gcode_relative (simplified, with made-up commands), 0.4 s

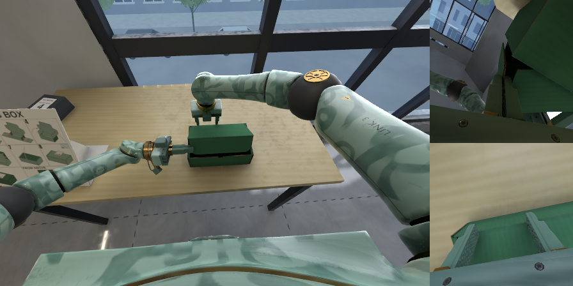R 588 2 876, 21 0 -98, 1 -100 0, 70. L 435 67 904, 0 -100 0, 95 0 -31, 2. Base. Camera 136 -4 1366, 57 -3 -82, -6 -100 0

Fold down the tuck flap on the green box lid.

T1 G91 G1 X0.0 Y0.0 Z0.0 A0.0 B0.0 C0.0 S70.2
T2 G91 G1 X0.0 Y0.0 Z0.0 A0.2 B-0.3 C0.0 S16.9
